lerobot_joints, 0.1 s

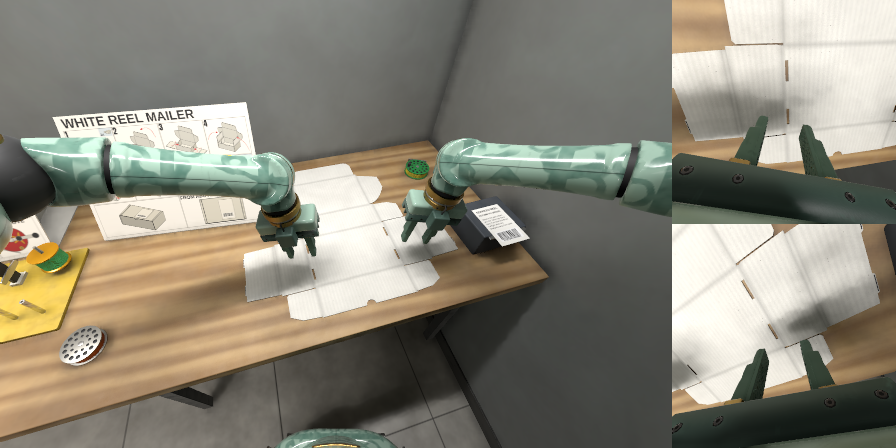R joints 95 37 -109 88 115 -74 70, 523 -182 80, -1 15 -99, 0 -99 -15, 40. L joints 95 26 -109 94 109 -72 88, 483 76 80, 0 -16 -99, 1 -99 16, 40. Torso joints 316. Base. Head 0 50. Camera 153 0 567, 64 0 -77, 0 -100 0
{"right_j1.pos": 94.6, "right_j2.pos": 36.7, "right_j3.pos": -108.8, "right_j4.pos": 87.7, "right_j5.pos": 115.0, "right_j6.pos": -74.0, "right_j7.pos": 69.6, "right_grip.pos": 36, "left_j1.pos": 94.6, "left_j2.pos": 25.5, "left_j3.pos": -109.3, "left_j4.pos": 93.8, "left_j5.pos": 109.2, "left_j6.pos": -71.8, "left_j7.pos": 88.2, "left_grip.pos": 36, "t1.pos": 315.7, "forward.pos": 0.0, "left.pos": 0.0, "turn_left.pos": 0.0, "pan.pos": 0.1, "tilt.pos": 50.0}

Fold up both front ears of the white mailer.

{"right_j1.pos": 88.6, "right_j2.pos": 34.3, "right_j3.pos": -108.7, "right_j4.pos": 83.0, "right_j5.pos": 110.5, "right_j6.pos": -69.5, "right_j7.pos": 66.9, "right_grip.pos": 37, "left_j1.pos": 88.8, "left_j2.pos": 24.8, "left_j3.pos": -110.1, "left_j4.pos": 90.0, "left_j5.pos": 103.7, "left_j6.pos": -67.8, "left_j7.pos": 85.5, "left_grip.pos": 36, "t1.pos": 315.8, "forward.pos": 0.0, "left.pos": 0.1, "turn_left.pos": 0.0, "pan.pos": 0.1, "tilt.pos": 50.0}
